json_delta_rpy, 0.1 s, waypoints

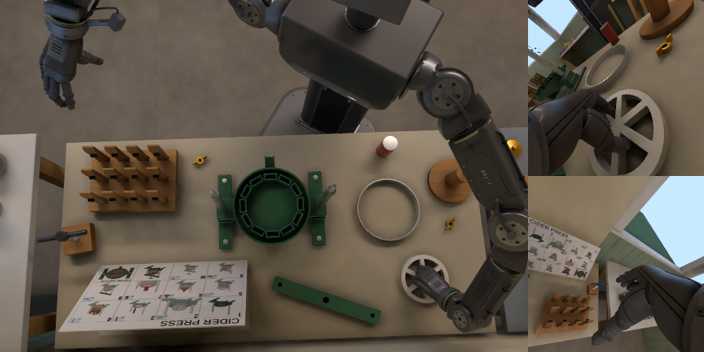R 421 -381 1274, 0 0 -100, 100 0 0, 81, tips 13 -10 103, 18 89 104, 3 90 105, -11 90 102, -24 88 86. L 337 479 736, 0 0 -100, 42 91 0, 22, tips 13 -14 105, 12 -62 105, 5 -37 62, -8 -34 56, -18 -33 50. Base. Camera 550 77 2048, -18 -11 -98, -50 87 0

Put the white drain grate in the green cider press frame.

{"right": {"position": {"x": 0.1, "y": 0.2, "z": 0.0}}, "left": {"position": {"x": 0.3, "y": 0.7, "z": -0.4}, "rotation": {"roll": 0.0, "pitch": 0.1, "yaw": -0.2}, "grip": 0.07, "thumb": {"thumb_x": 0.5, "thumb_y": -9.5, "thumb_z": -1.4}, "index": {"index_x": 1.4, "index_y": 10.0, "index_z": -1.8}, "middle": {"middle_x": 0.0, "middle_y": 0.0, "middle_z": -2.0}, "ring": {"ring_x": 0.0, "ring_y": 0.0, "ring_z": -2.0}, "little": {"little_x": 0.6, "little_y": 0.0, "little_z": -1.0}}, "base": {"forward": 0.1, "left": -0.1, "turn_left": 0.0}}
